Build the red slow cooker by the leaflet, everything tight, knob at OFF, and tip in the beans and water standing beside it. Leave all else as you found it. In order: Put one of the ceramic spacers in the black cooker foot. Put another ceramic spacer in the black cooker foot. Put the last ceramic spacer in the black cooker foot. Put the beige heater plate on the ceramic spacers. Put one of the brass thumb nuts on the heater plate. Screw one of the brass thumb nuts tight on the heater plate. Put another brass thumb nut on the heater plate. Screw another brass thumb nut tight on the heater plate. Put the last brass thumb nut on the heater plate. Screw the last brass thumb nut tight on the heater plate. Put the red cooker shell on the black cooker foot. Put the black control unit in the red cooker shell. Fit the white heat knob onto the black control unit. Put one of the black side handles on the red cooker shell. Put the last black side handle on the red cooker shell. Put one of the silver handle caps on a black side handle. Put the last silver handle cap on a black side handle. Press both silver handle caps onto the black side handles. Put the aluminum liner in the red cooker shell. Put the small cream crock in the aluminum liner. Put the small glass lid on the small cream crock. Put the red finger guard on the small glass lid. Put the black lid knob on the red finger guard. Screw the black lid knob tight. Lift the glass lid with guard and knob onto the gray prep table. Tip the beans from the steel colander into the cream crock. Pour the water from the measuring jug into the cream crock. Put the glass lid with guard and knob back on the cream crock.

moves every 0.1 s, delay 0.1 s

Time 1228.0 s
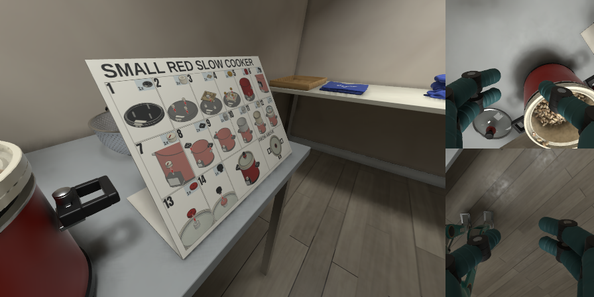C529 R587490315505600500599495514040t500471646i512528647m488528646e625443251 L401491302497600500600503509039t500529645i512472646m488472646e369449239 E496529

B486523471
B488520475
B489517478
B491514482
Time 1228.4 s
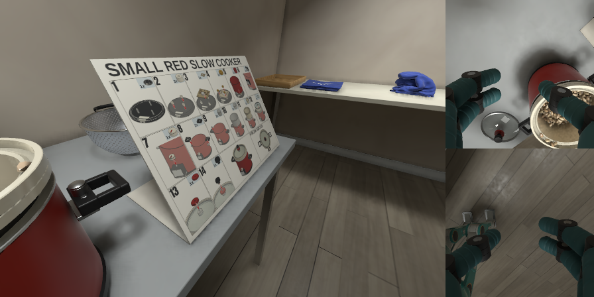C529 R587490315505600500599495514040t500471646i512528647m488528646e625443252 L401491302497600500600503509039t500529645i512472646m488472646e369449238 E496529

B493511486
B496507490
B498504495
hold
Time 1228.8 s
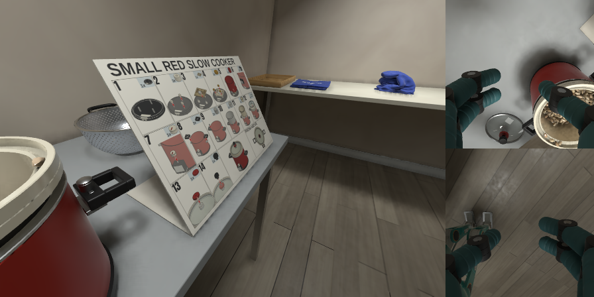C529 R587490315505600500599495514040t500471646i512528647m488528646e625443253 L401491302497600501600503509039t500529645i512472646m488472646e369449238 E496529

hold
hold
hold
E501500
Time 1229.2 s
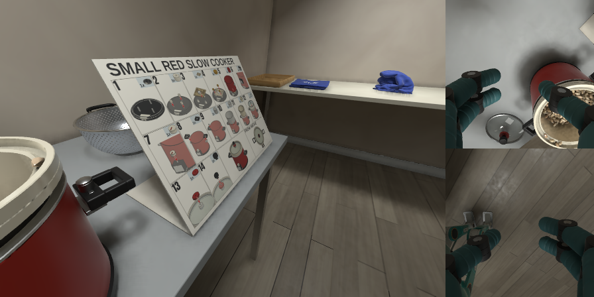C529 R587490315505600500599495514040t500471646i512528647m488528646e625443253 L401491302497600500600503509039t500529645i512472646m488472646e369449238 E496529

E515500
E543500
E577500
E608500
E627500
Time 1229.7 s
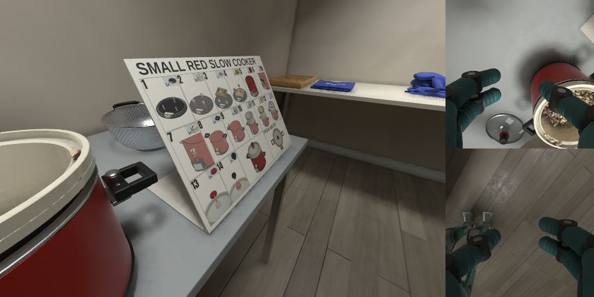C529 R598490302505600499600495500040t500471646i512528647m488528646e628443235 L413491315497600501600503494039t500529645i512472646m488472646e372449256 E504529

E631500
E618500
E590500
E554500
